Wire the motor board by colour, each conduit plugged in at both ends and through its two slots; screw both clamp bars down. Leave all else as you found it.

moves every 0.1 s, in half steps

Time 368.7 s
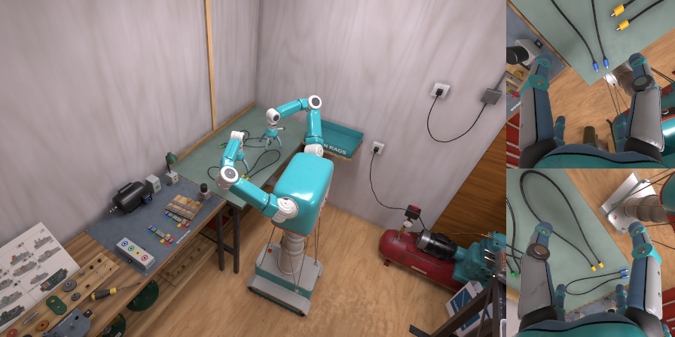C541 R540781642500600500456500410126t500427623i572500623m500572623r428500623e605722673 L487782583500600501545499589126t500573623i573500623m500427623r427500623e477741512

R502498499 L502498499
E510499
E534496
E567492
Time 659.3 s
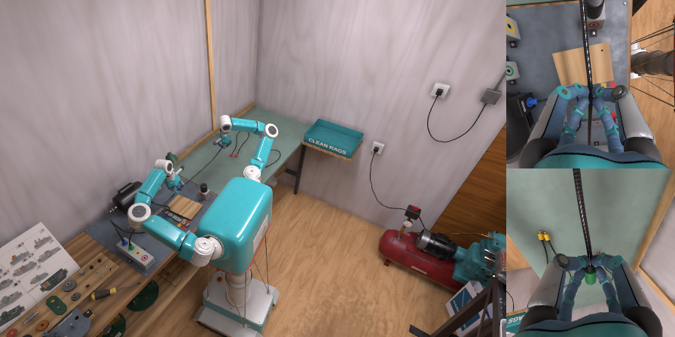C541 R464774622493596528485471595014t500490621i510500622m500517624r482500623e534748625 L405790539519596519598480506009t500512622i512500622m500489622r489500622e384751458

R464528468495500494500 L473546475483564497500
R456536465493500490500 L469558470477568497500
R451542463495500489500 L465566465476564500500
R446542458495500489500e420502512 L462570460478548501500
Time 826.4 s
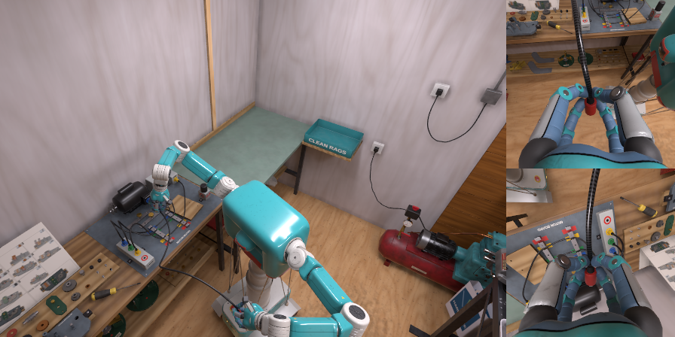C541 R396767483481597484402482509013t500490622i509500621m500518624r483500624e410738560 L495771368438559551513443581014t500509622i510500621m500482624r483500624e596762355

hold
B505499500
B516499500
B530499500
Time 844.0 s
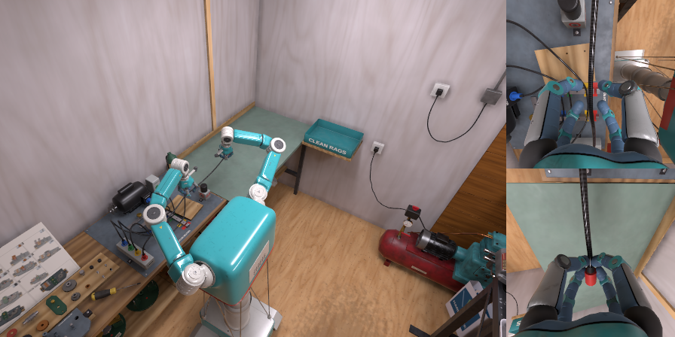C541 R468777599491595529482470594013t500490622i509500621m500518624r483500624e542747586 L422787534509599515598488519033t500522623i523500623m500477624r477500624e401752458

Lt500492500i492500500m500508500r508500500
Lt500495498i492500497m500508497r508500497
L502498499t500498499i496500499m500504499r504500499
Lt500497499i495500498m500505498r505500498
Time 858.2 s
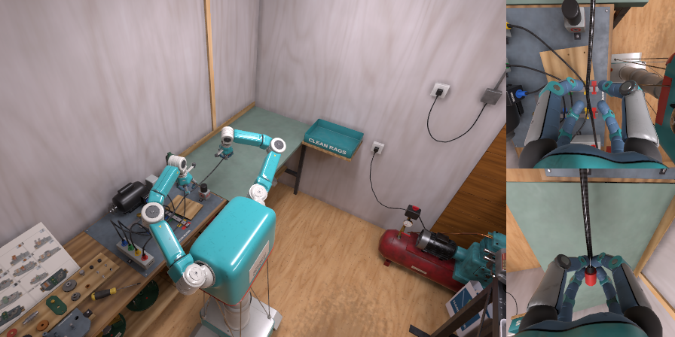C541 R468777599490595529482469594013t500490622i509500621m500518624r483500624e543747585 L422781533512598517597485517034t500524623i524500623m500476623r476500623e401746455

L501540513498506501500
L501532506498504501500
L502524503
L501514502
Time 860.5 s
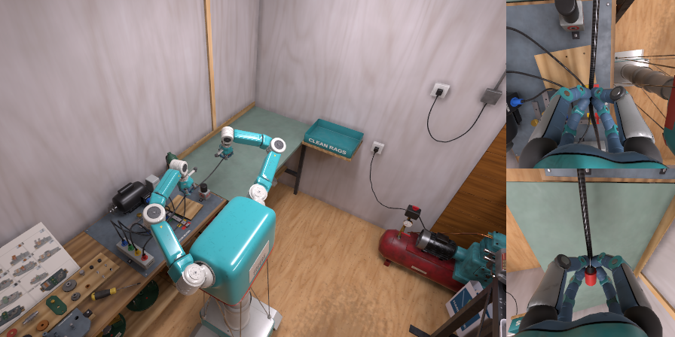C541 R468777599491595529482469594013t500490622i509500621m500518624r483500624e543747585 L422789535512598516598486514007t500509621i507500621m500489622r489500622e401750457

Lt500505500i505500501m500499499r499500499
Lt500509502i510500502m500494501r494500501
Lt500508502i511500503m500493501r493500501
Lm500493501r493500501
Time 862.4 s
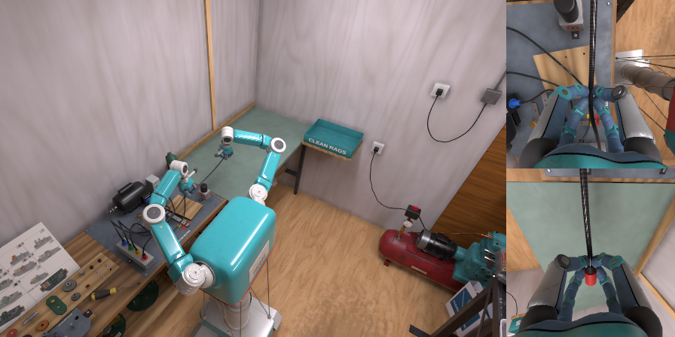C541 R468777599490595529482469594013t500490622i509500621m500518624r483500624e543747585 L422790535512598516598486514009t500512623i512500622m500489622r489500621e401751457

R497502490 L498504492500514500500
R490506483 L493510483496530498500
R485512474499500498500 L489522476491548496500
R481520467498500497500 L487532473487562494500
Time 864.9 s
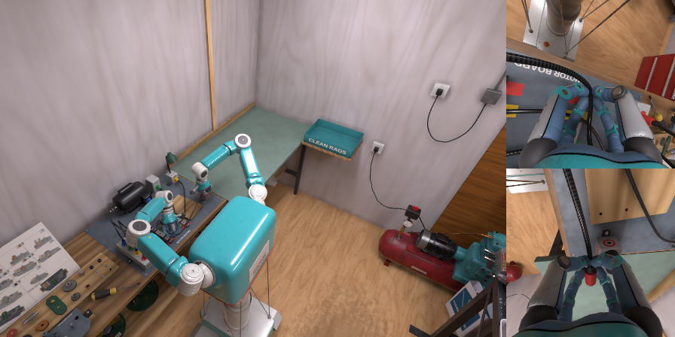C541 R440806553503597524480477595014t500490622i509500621m500518624r483500624e494742586 L404824489520585451553449432009t500512623i512500622m500489622r489500621e384763444

R485542474499500494500 L483498462509488504500
R480550470498502492500 L473502458516478507500
R483550475496502493500 L473506465521468513500
R487550482497500495500 L475512473526458517500
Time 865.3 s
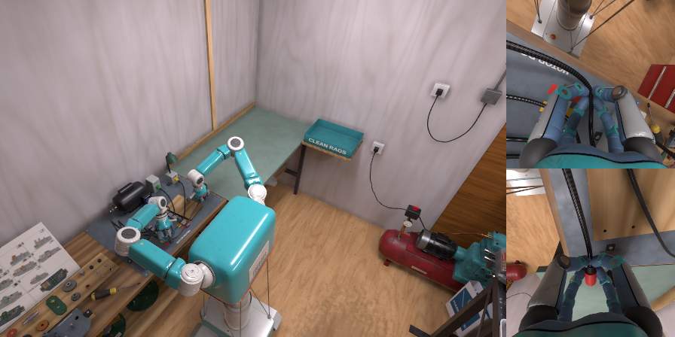C541 R436817548508597522480480596014t500490622i509500621m500518624r483500624e484747584 L399826481522591465566460437009t500512623i512500622m500489622r489500621e377760430

R491548484499500494500 L474516478528454521500e475482424
R492540486499500494500 L470518487525456523500e485480437
R495534491498500497500 L470516496522460522500e491486457
R496524493 L470510504515470519500e496488472
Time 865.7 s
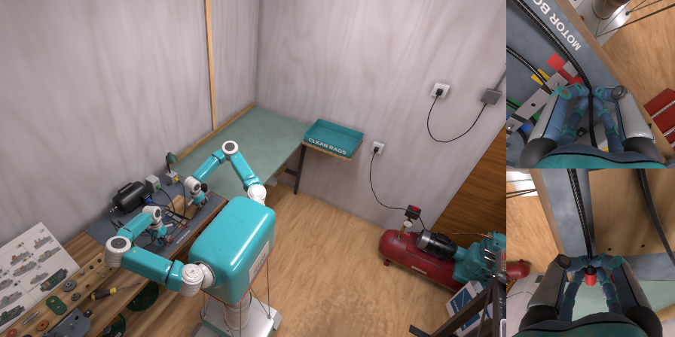C541 R434827545512597521479482596014t500490622i509500621m500518624r483500624e477753582 L392830479514598489589483458009t500512623i512500622m500489622r489500621e373757417

R496512493499500498500 L471506505510480513500
R499504494 L480502505506488506500
R501500497 L491500501
hold
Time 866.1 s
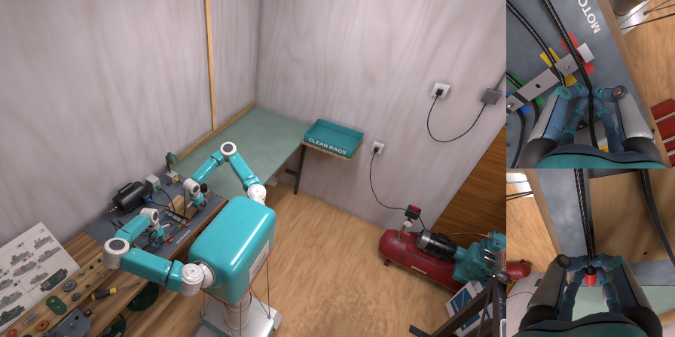C541 R434829544513597520479483596014t500490622i509500621m500518624r483500624e475754582 L387831480509599494594490466009t500512623i511500622m500489622r489500621e372756415

hold
R503500501 L502500499
R503504501 L502504496
R503506501 L502508496
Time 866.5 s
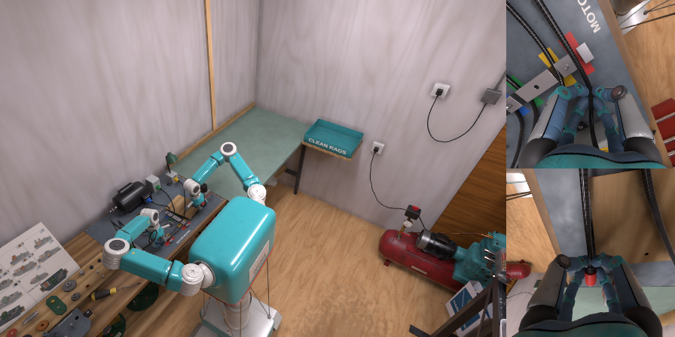C541 R434830544513597520479483596014t500490622i509500621m500518624r483500624e475755582 L387832480509599494594490466009t500512623i512500622m500489622r489500621e372757415

R503506501 L502508496
R503508501 L503510498
R503510501 L503512498
R503508501 L501510497
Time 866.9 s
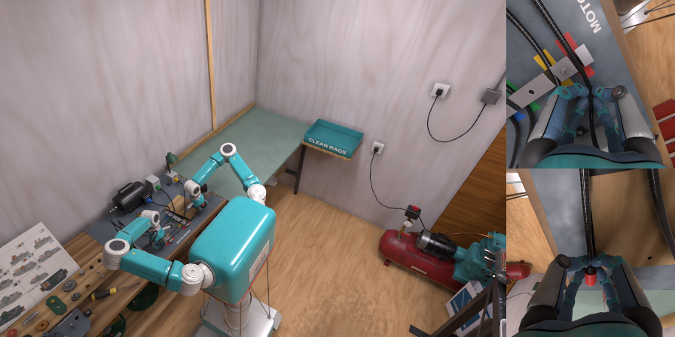C541 R434833544513597520479483596014t500490622i509500621m500518624r483500624e475756582 L388835480509599494594490466009t500512623i512500622m500489622r489500621e372758415

R502506499 L499508498
L499504498
R503500501 L501502497
R503500501
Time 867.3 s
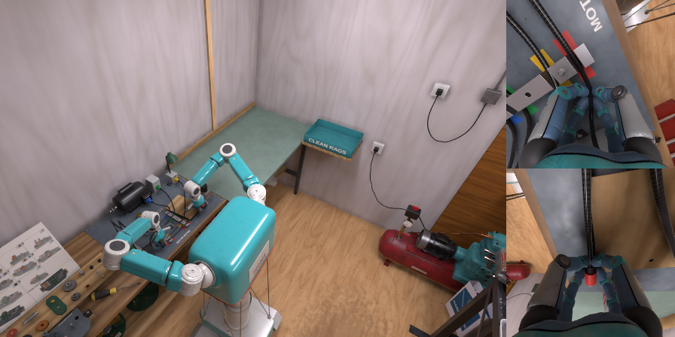C541 R434834544513597520479483596014t500490622i509500621m500518624r483500624e475757582 L388837480509599494593490466009t500512623i512500622m500489622r489500621e372759415

hold
hold
hold
L498498504503514505500
R502496499 L493498508506528506500
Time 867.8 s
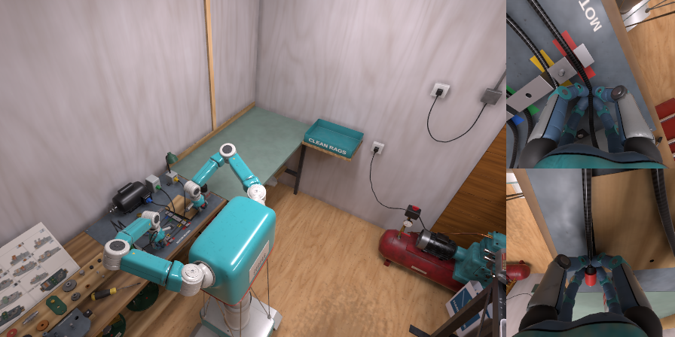C541 R434834544513597520479483596014t500490622i509500621m500518624r483500624e475757582 L387837480507600495592491462009t500512623i512500622m500489622r489500621e372759416

L493498511507534508500
L494498510507534508500
R499498498 L493498508508534507500
L495498507507530505500
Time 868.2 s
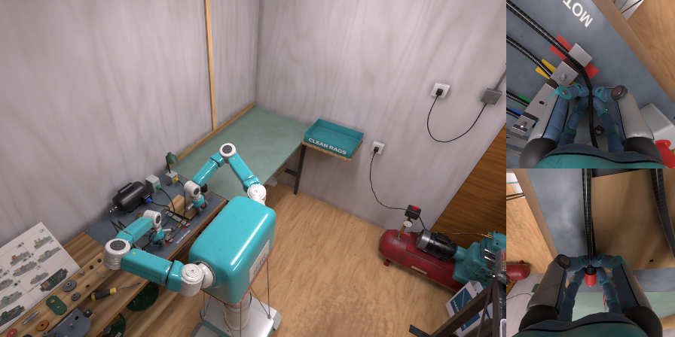C541 R434834544513597520479483596014t500490622i509500621m500518624r483500624e474757582 L386837482502600499580498440009t500512623i511500622m500489622r489500621e372760416

L496498505505520504500
hold
hold
hold
R502498499 Lt500492496i489500494m500511494r510500495
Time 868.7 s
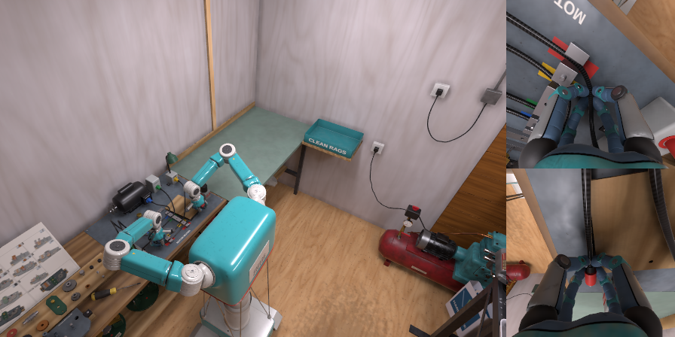C541 R434834544513597520479483596014t500490622i509500621m500518624r483500624e474757582 L385837483500600501574501433009t500512623i511500622m500489622r489500621e372760416

R501498497 Lt500499498i497500497m500503498r502500498
Lt500506500i506500500m500494500r493500501
Lt500509501i509500501m500490501r490500502
Lt500510501i510500502m500489502r489500502
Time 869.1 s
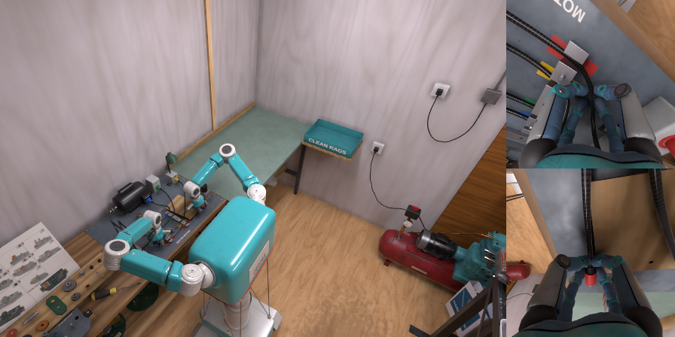C541 R434834544513597521479483596014t500490622i509500621m500518624r483500624e474757582 L385837483500600500574501433018t500516622i515500622m500484622r484500622e372760416

Lt500509502i510500502m500490502r491500502
Lt500507501i510500502m500492501r493500501
Li510500502r495500501
Li511500503
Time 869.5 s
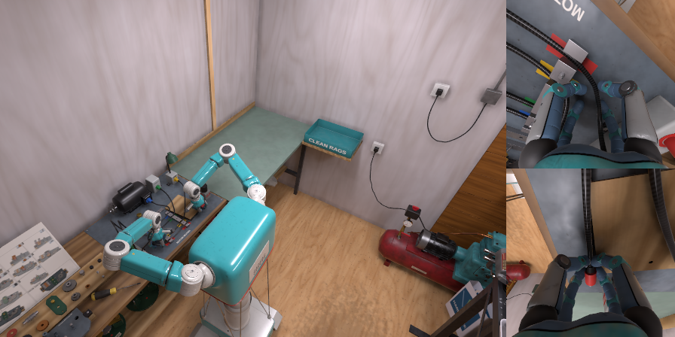C541 R434834544513597520479483596014t500490622i509500621m500518624r483500624e474757582 L384837483500600500574501433033t500523623i516500621m500477623r477500623e372760416

Lt500501500i506500502m500499500r499500500
Lt500494498i497500499m500508497r507500497
Lt500492497i494500498m500511496r510500496
L506496499t500495498i498500499m500507497r507500497
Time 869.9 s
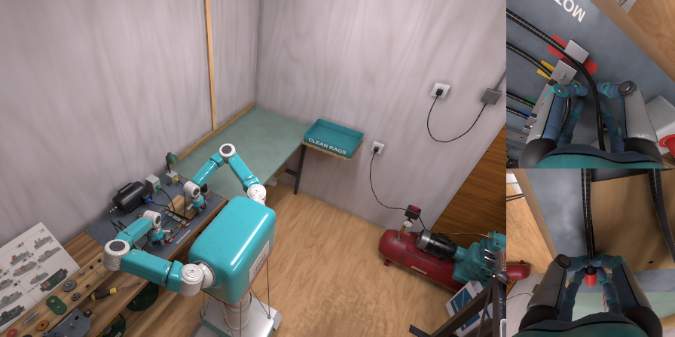C541 R434834544513597520479483596014t500490622i509500621m500518624r483500624e474757582 L385837483500600501574501433024t500520622i514500621m500483621r482500621e372760416

R502496499 L505494493t500501500i506500501m500498500r499500500
L504494491t500505502i511500503m500492503r493500503
L502494492t500506502i511500503m500491503r492500503
L501494495t500504501m500492503r494500502
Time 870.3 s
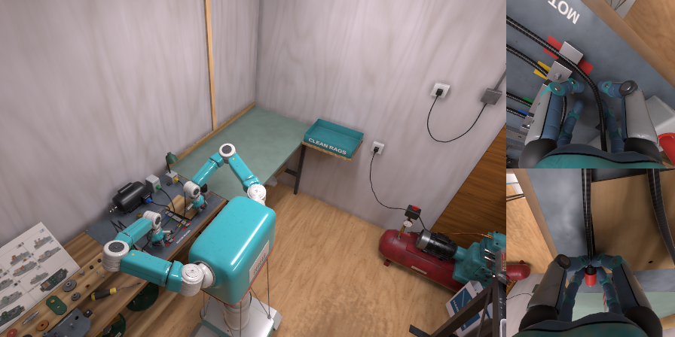C541 R434834544513597520479483596014t500490622i509500621m500518624r483500624e474757582 L385836481500600501574501433033t500524623i522500623m500477623r477500623e371759414

hold
Li503500500m500496501
hold
Li503500500
L498498497m500499500
L496498493
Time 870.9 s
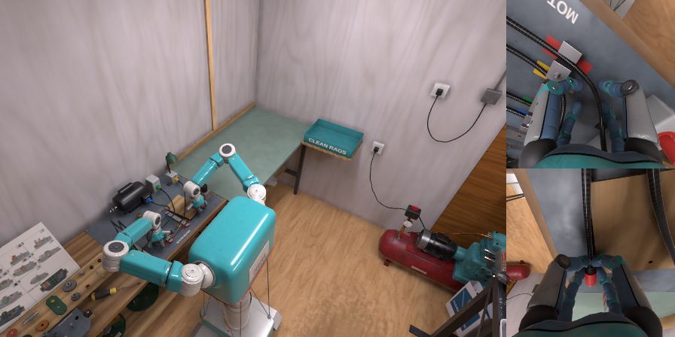C541 R434834544513597520479483596014t500490622i509500621m500518624r483500624e474757582 L385836481500600501574501433039t500525623i525500623m500473624r475500623e371759414

L495500491m500501500
L495500491i499500500m500501499
L496498493m500502499
L496498493
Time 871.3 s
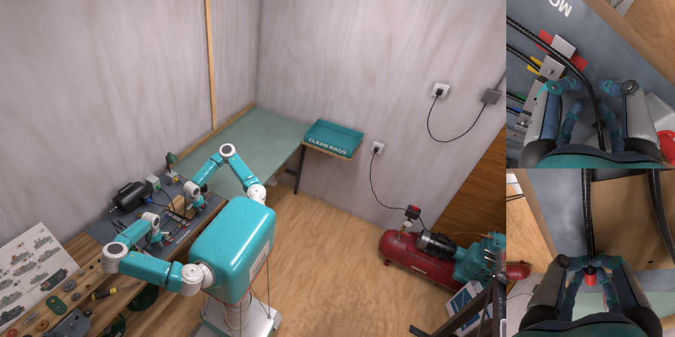C541 R434834544513597520479483596014t500490622i509500621m500518624r483500624e474757582 L384836479500600501574501433038t500525623i525500623m500474623r475500623e371759412

Lm500501500
hold
hold
R493496516497500502500
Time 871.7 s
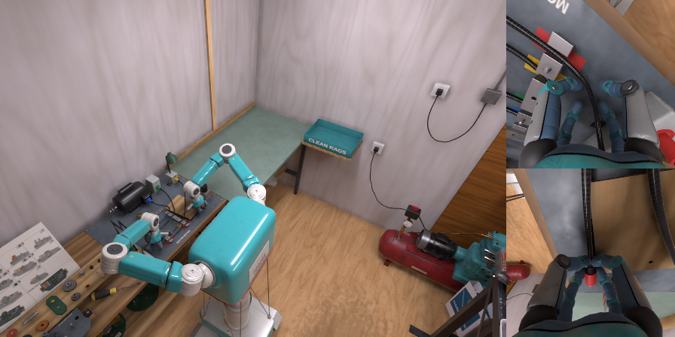C541 R434834544513597520479483596014t500490622i509500621m500518624r483500624e474757582 L383836479500600501574501433037t500525623i525500623m500475623r475500623e371759411

R485494534493500504500e524498514
R477494541491500508500e527498515 L500498500
R467494540489502509500
R462496531492500507500
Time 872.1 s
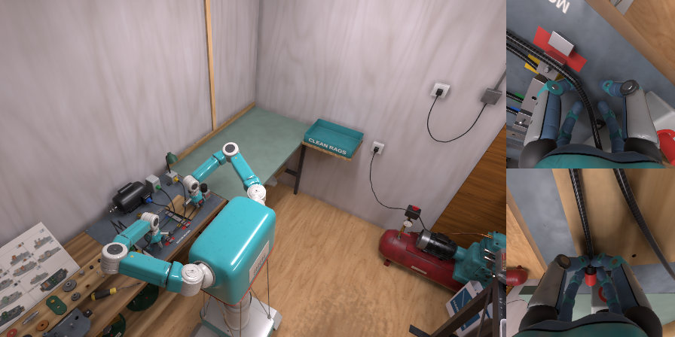C541 R428833551509599513480489597014t500490622i509500621m500518624r483500624e479758585 L383836479500600501574501433037t500525623i525500623m500475623r475500623e371759411

R466498524496500505500
R479498512
R493498504
R499496503500500500500
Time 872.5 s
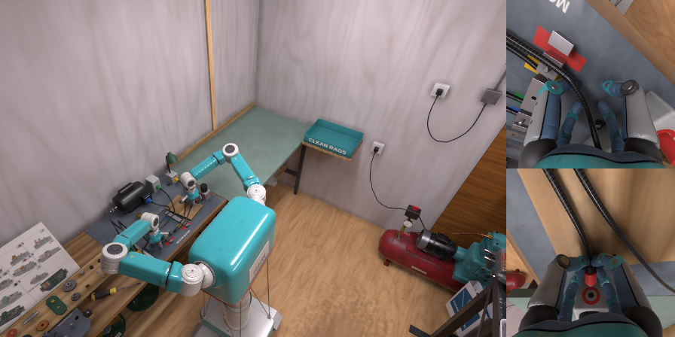C541 R423833555507599511480490598014t500490622i509500621m500518624r483500624e478759585 L383836479500600501574501433037t500525623i526500623m500475623r475500623e371759412

R501496502
Li498500500
hold
L503496498
L507494500
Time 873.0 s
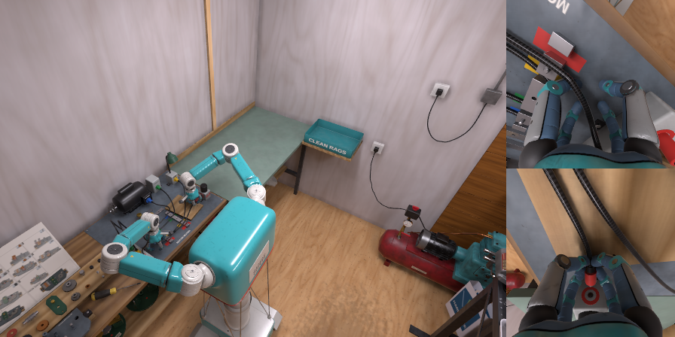C541 R423833555507599511480491597014t500490622i509500621m500518624r483500624e478759585 L383836479499600501574501433037t500525623i525500623m500475623r475500623e371759412

L514492504i498500500
L517492506e504490511
L517492506
L516492504i501500500
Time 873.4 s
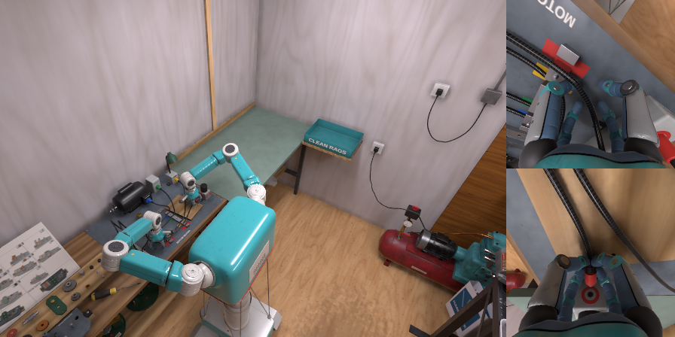C541 R423833555507599511480491598014t500490622i509500621m500518624r483500624e478759585 L386835480499600501574501433037t500525623i523500623m500475623r475500623e372758413

L514492504
L511494503m500501500
L508496502
hold
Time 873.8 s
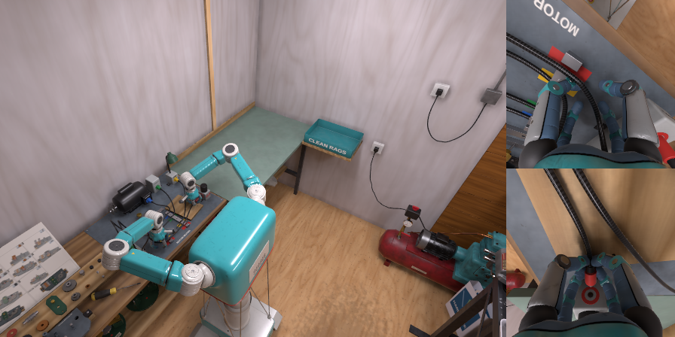C541 R423833555507599511480491598014t500490622i509500621m500518624r483500624e478759585 L388834481500600501574501433037t500525623i524500623m500475623r475500623e372757414

Rt500521485
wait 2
R507490505
R512484514499500503500
R512488514
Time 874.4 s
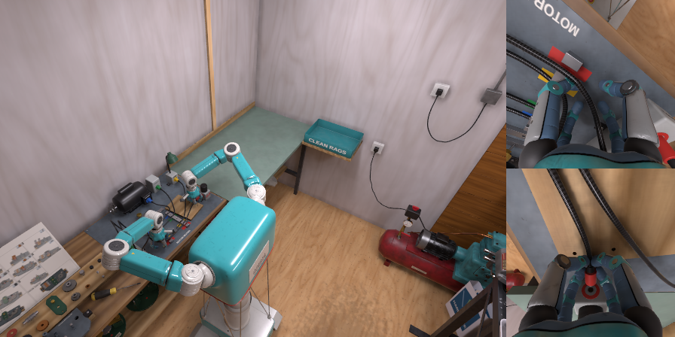C541 R424832557506599511480491598014t500490622i509500621m500518624r483500624e481758586 L388834481500600501574501433036t500525623i525500623m500475623r475500623e372757414

R510494510
R507496508
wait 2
R503496501
hold
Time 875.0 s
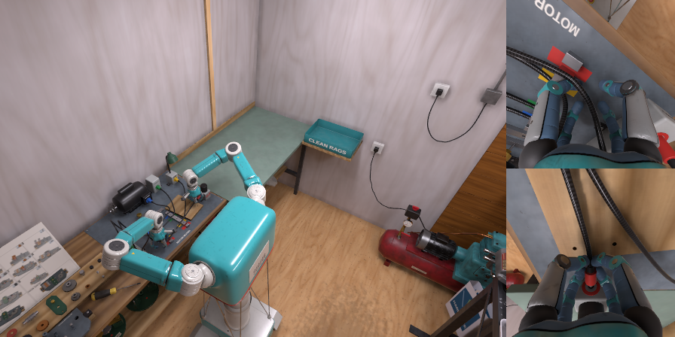C541 R425831558506599511480491598014t500490622i509500621m500518624r483500624e483758587 L388834481500600501574501433036t500525623i525500623m500475623r475500623e372757414

hold
hold
R505498504
R507498508
R508498509
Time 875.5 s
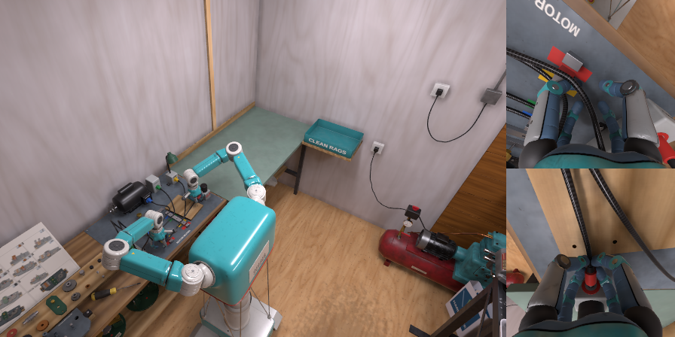C541 R426831559506599510480491598014t500490622i509500621m500518624r483500624e483758587 L388834481500600501574501433036t500525623i525500623m500475623r475500623e372757414

R509498511 Li499500499m500501499
R509498511
R510498513
R511498515 Li498500500
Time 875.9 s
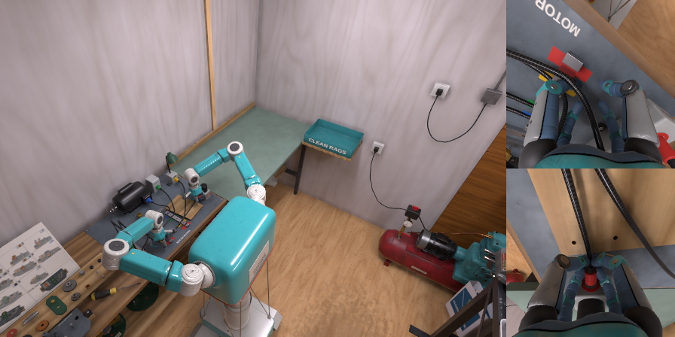C541 R427831560506599510480491598014t500490622i509500621m500518624r483500624e485758588 L388834481500600501574501433036t500525623i526500622m500476622r475500623e372757415

R512498516
R513498518 Lm500500501
R513498518
R511498515 Li497500500m500500501
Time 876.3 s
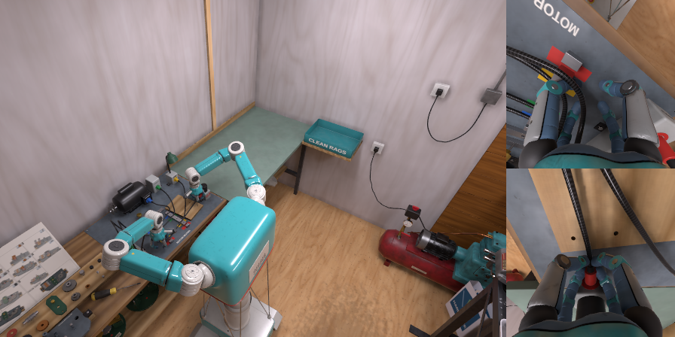C541 R428831562505599510480492598014t500490622i509500621m500517624r483500624e487758589 L388834481500600501574501433036t500525623i526500623m500475623r475500623e372757414

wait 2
R509498511 Li496500499
R507498508i472500478
Rt500514490i481500485m500471482r529500481 Li496500499
Rt500499498i498500497m500489494r511500494
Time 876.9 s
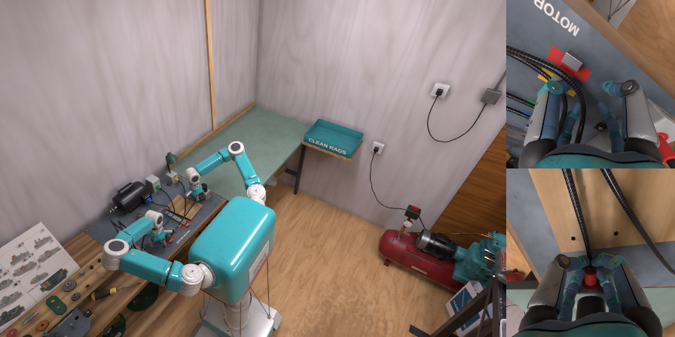C541 R428831561506599510480491598014t500490622i509500621m500518624r483500624e487758589 L388834481500600501574501433037t500525623i525500623m500475624r475500623e372757414

Rt500489501i512500502m500503499r496500499 Li496500499
Rt500487502i514500502m500505499r495500499 Lm500500499
Rt500488502i514500502m500505499r494500499
R504498502500500500500t500494501i508500501m500504500
